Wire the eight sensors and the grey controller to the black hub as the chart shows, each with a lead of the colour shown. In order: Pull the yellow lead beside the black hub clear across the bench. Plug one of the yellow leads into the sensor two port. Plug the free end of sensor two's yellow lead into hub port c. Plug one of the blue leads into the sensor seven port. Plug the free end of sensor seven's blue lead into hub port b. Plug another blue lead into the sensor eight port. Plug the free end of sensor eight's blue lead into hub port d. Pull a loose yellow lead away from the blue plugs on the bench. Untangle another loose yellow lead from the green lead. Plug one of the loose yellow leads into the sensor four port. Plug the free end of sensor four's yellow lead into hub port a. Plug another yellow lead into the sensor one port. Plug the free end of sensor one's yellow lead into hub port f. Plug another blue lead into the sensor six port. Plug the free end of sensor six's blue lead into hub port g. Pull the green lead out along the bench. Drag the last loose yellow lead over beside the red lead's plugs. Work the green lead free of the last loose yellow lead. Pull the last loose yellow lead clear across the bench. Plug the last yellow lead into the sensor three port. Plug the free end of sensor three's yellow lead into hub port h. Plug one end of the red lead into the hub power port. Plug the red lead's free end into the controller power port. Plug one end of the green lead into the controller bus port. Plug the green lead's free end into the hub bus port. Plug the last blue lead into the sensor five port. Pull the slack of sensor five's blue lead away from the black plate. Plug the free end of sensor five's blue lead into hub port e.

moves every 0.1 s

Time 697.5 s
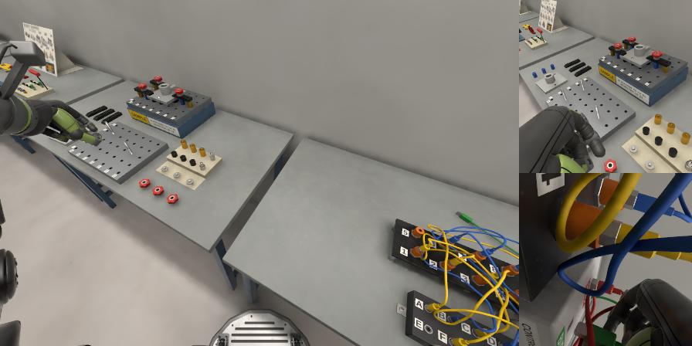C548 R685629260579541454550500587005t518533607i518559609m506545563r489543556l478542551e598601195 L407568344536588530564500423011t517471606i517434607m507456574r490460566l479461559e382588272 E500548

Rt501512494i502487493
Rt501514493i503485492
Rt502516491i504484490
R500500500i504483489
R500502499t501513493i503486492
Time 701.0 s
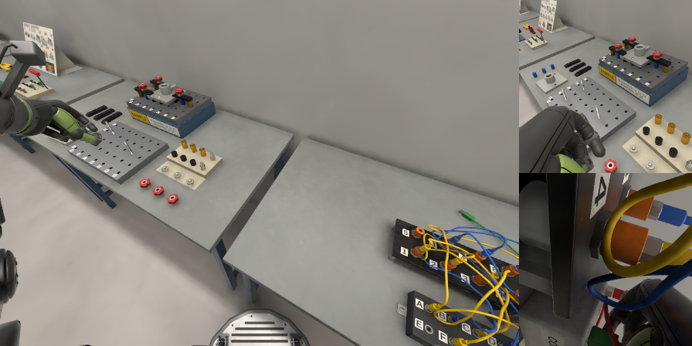C548 R685635260579541455550499587004t515533607i518559609m506545563r490543557l478542551e596604196 L407568343536588530564500423011t517471606i517434607m507456574r490460566l479461559e382588272 E500548

R500504498t503498500i500504498m500497508r500499506l501497505
Rt502494501i499507498m500500507r500498507l500499504
Rt502493502i499507499m500500506l500500503
Rt501496500m500501504r500498504l500500502
Rt500499499i500501500r500500502
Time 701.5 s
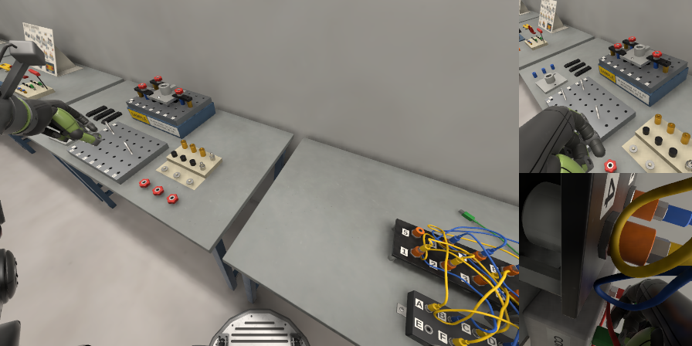C548 R684636259579541455550500587013t518527607i517567607m507543573r490540565l478539557e596604196 L407568343536588530564500423011t517471606i517434607m507456574r490460566l479461559e382588272 E500548

R500499500m499500503l501500502
R498495501i500499500m499500503
R494489503l501500502
R493482504
R494477503m500500499
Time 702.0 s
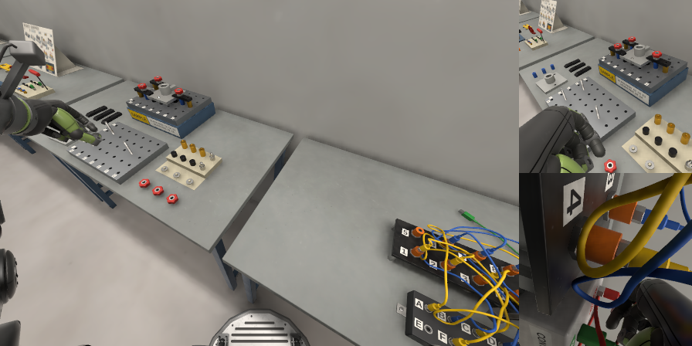C548 R682630260579541454550500587013t517527607i517567607m506543575r490541566l479539560e596603196 L407568343536588530564500423011t517471606i517434607m507456574r490460566l479461559e382588272 E500548

R495476503
R497476502
R498475501
R498476502e509489497
R499476502
